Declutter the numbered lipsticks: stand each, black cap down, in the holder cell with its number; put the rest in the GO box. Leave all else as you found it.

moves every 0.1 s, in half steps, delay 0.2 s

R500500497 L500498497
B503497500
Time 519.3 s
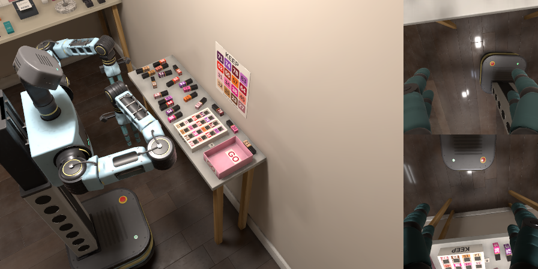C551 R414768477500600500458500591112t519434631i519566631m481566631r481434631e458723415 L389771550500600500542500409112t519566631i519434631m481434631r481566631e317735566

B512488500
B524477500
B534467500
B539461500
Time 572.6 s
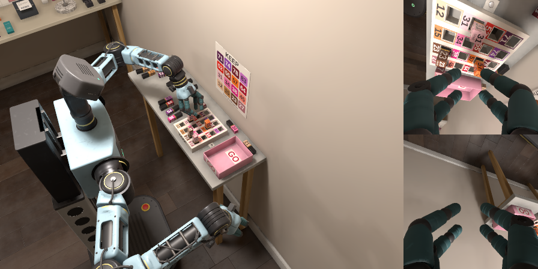C551 R515757371528588538420500560027t519478631i519521631m481521631r481479631e433723316 L482770508538589474555500583026t519521631i519479631m481479631r481521631e396732557

L484520662502432501500
L483520661502432501500e448492505
L484520659502432501500e459492503
L484524659502434501500e474492502
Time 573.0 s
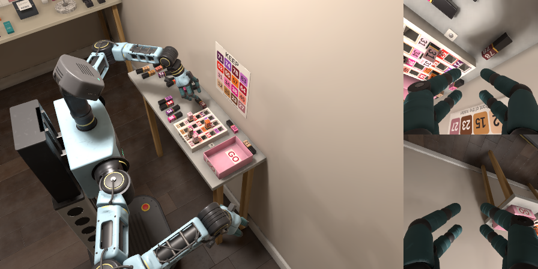C551 R515757371528588538420500560027t519478631i519521631m481521631r481479631e433723316 L480773533544589489524500597026t519521631i519479631m481479631r481521631e383732559

L483532657503434500500
L484544645503440500500
L488560604503456500500
L493568556
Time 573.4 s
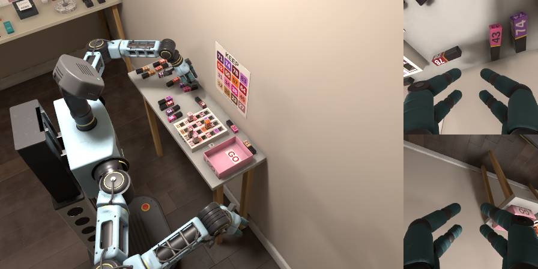C551 R515757371528588538420500560027t519478631i519521631m481521631r481479631e433723316 L477778564544589508481500598026t519521631i519479631m481479631r481521631e377731560

L496554519
hold
L498508499500498500500
L500500497
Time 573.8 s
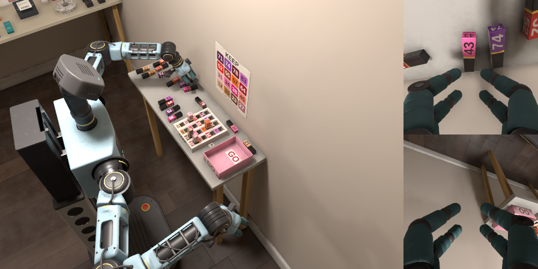C551 R515757371528588537420500560027t519478631i519521631m481521631r481479631e433723316 L476788574542589515467500594026t519521631i519479631m481479631r481521631e377733559

hold
hold
hold
hold
hold
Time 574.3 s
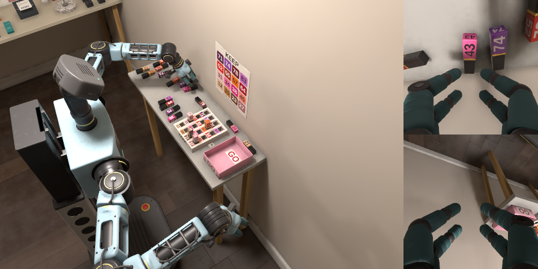C551 R515757371528588537420500560027t519478631i519521631m481521631r481479631e433723316 L476788574542589515466500594026t519521631i519479631m481479631r481521631e377733559

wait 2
L501518496501500498500
L505536493
L502552494
L500552497
L498536499
hold
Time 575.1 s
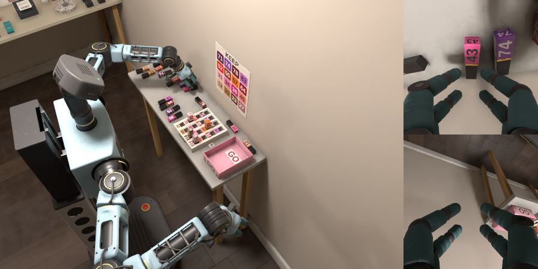C551 R515757371528588537420500560027t519478631i519521631m481521631r481479631e433723316 L477793573542589516466500594026t519521631i519479631m481479631r481521631e378735559

hold
hold
Lt500494500i500506500m500505500r500495500
hold
Lm500505500r500495500
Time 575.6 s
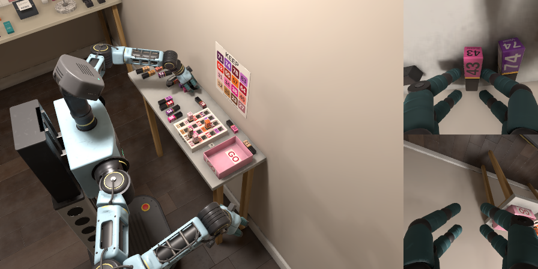C551 R515757371528588537420500560027t519478631i519521631m481521631r481479631e433723316 L477798573543589516466500594026t519521631i519479631m481479631r481521631e378736559

Lt500497499i500505499m500504499r500495499
Lt500497498i500506497m500504498r500496498
Lt500495498i500507497m500505498r500495498
L498494499i500506498
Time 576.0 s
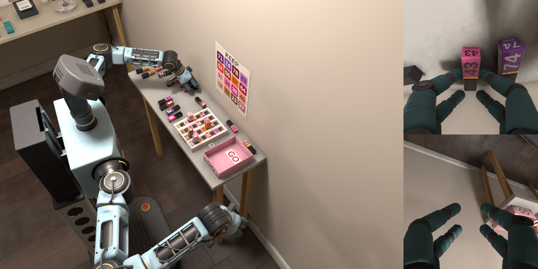C551 R515757371528588537420500560027t519478631i519521631m481521631r481479631e433723316 L477798573543589516466500594018t519517632i519483632m481484631r481516631e378736559

L501468491500502500500m500502500
L508440479500508500500
L524428441498522499500
L540438401498534499500
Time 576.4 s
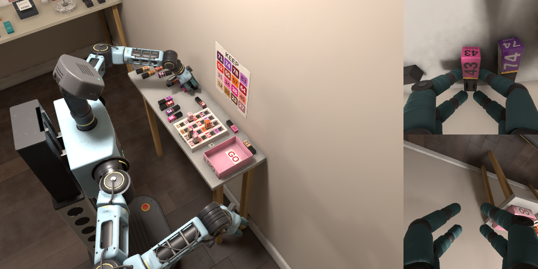C551 R515757371528588537420500560027t519478631i519521631m481521631r481479631e433723316 L477796573542589516466500594016t519516631i519483631m481488629r481511629e378736559

L552452373500544500500e548496497
L556466364500548500500e558500494
L557472362500550500500e567498491
L557474362500550500500
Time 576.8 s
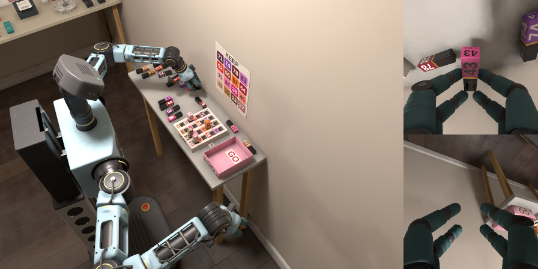C551 R515757371528588537420500560027t519478631i519521631m481521631r481479631e433723316 L483786559545589508482500598016t519516631i519483631m481488630r481511629e382734559

L556476361500550500500
L555476363498548499500
L555476363498548499500
L555474363498548499500
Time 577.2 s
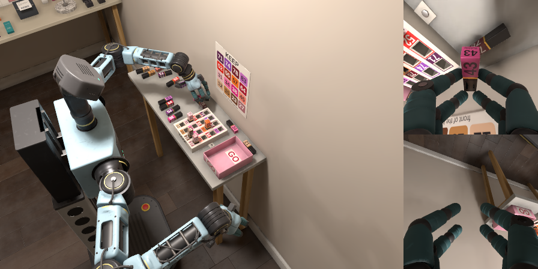C551 R515757371528588537420500560027t519478631i519521631m481521631r481479631e433723316 L493781535545589496511499599016t519515631i519483631m481488630r481511629e394734557

L555474363500550497500
L555474363498550499500e595490444
L554476364498548499500
L554474364500548500500
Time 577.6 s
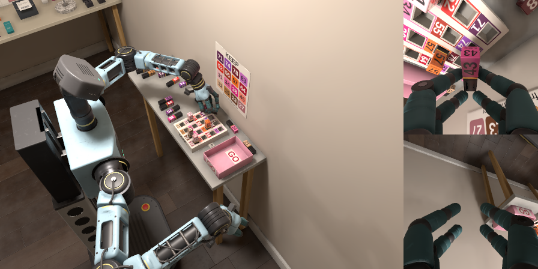C551 R516757371528588537420500560027t519478631i519521631m481521631r481479631e433723316 L503777511542589483539500592016t519515631i519483631m481488630r481511629e410735551

L551476365501548498500
L551478365500548497500
L552492366500548497500
L551510372498546499500
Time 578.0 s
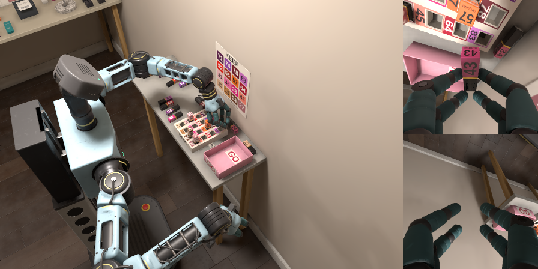C551 R516757371528588537420500560027t519478631i519521631m481521631r481479631e433723316 L512773488535589472564500577016t519515631i519483631m481488630r481511629e426733538

L538536400498536499500
L523552436498524499500
L511546471
hold
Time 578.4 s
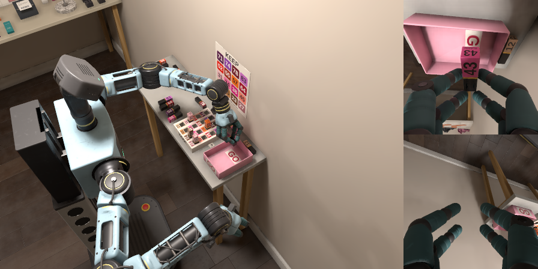C551 R516757371528588537420500560027t519478631i519521631m481521631r481479631e433723316 L521774465525589463582500557016t519515631i519483631m481488630r481511629e439733520

hold
hold
hold
hold
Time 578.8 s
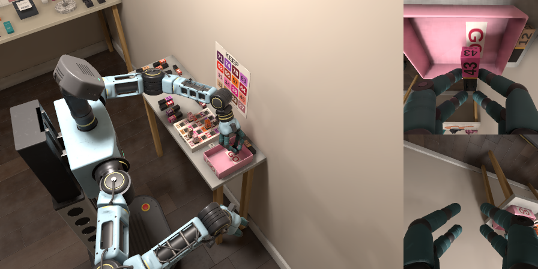C551 R516757371528588537420500560027t519478631i519521631m481521631r481479631e433723316 L523780461524589461585500553016t519515631i519483631m481488630r481511629e440736515

hold
L496498502
hold
L496498502
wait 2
L496522502
L496546502e501516496
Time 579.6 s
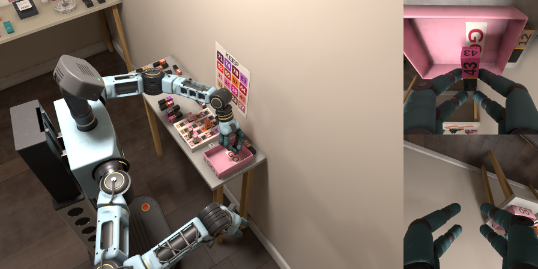C551 R516757371528588538420500560027t519478631i519521631m481521631r481479631e433723316 L523780462524589461585500553016t519515631i519483631m481488630r481511629e440736516

L496566502503500500500e500520493
L499572502
L499566502
L497554500
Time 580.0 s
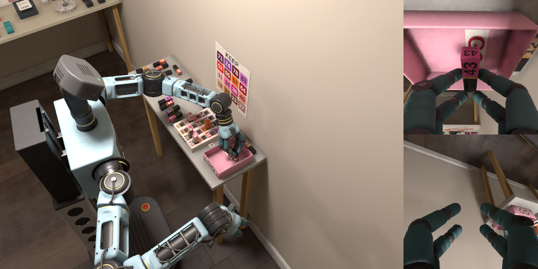C551 R516757371528588538420500560027t519478631i519521631m481521631r481479631e433723316 L522788462524589462585500553016t519515631i519483631m481488630r481511629e439738516

L497532500t500497500i500507498
hold
hold
hold
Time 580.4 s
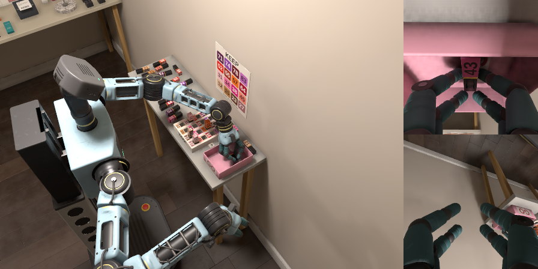C551 R516757371528588538420500560027t519478631i519521631m481521631r481479631e433723316 L523797462524589462585499553016t519516631i519483631m481488630r481511629e439742514

Lt500498499i500504498m500499500r500501500
Lt500499500i500501500m500499500r500501500
Lt500501500i500499500
L497498500t500503500i500497500m500497500r500503500
Lt500505500i500495500m500495500r500505500
hold
Li500498500m500495501r500505501
hold
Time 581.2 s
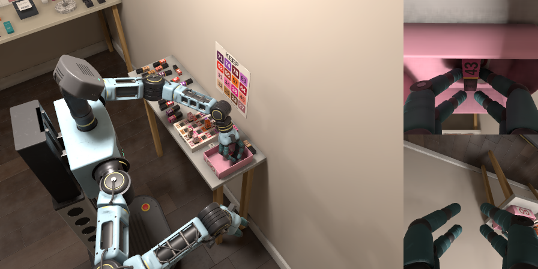C551 R516757371528588538420500560027t519478631i519521631m481521631r481479631e433723316 L523797462524589462585499553021t519518632i519481631m481486630r481513629e439743514

Lm500497501r500504501
Lm500498501r500503501
L497492500
L496466502
L495432507498498499500t500500499m500499500
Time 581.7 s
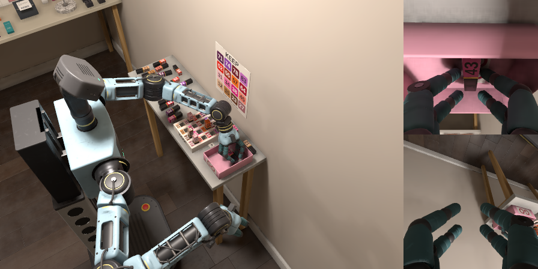C551 R516757371528588538420500560027t519478631i519521631m481521631r481479631e433723316 L523797462524589462585499553027t519521632i519478631m481481631r481519630e439743514

L486398527498490499500r500501500
L472384554497480500500
L453404592496466499500e449464604
L438436620497454498500
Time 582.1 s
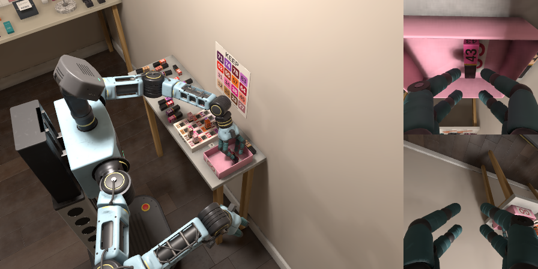C551 R516757371528588538420500560027t519478631i519521631m481521631r481479631e433723316 L522788463525589462584499555027t519521631i519478631m481480631r481520631e439739517

L430472639495448497500
L425492645495444497500
L424504647495444497500
L424506647497442498500
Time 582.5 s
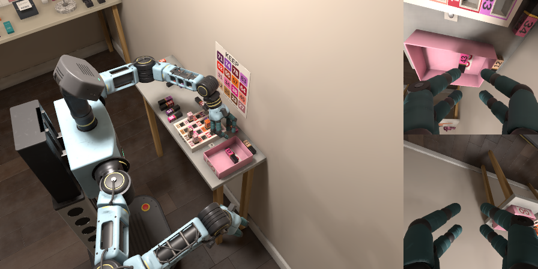C551 R515757371528588538420500560027t519478631i519521631m481521631r481479631e433723316 L514775481535588468569499573027t519521631i519478631m481479631r481521631e428735536

L424506647497442498500e379494572
L424506647497442498500
L424508647498444496500
L424508647498444496500
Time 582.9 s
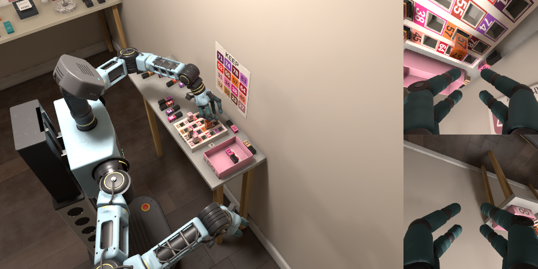C551 R516757371528588538420500560027t519478631i519521631m481521631r481479631e433723316 L502775506547586480541499591027t519521631i519478631m481479631r481521631e408736551

L424506647499442494500
L422506646500442497500
L424506644501442496500
L424506644501444496500
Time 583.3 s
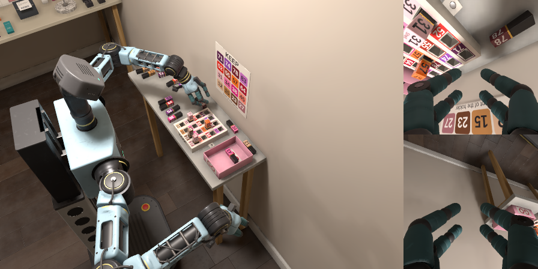C551 R515757371528588538420500560027t519478631i519521631m481521631r481479631e433723316 L489776531554584495509500600027t519521631i519478631m481479631r481521631e387734558

L422506643501444496500
L423506641502444497500
L425516638502444497500
L431530627503448495500
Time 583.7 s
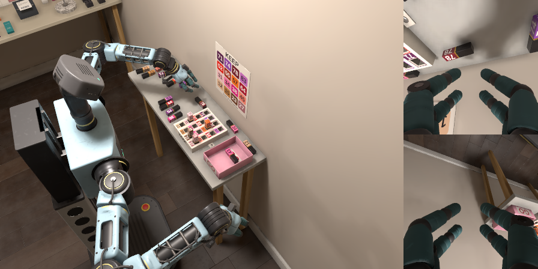C551 R515757371528588538420500560027t519478631i519521631m481521631r481479631e433723316 L477777556555583513476501597027t519521631i519478631m481479631r481521631e371731559

L449552591502462497500
L470562550
L489550516
L496528502502498501500
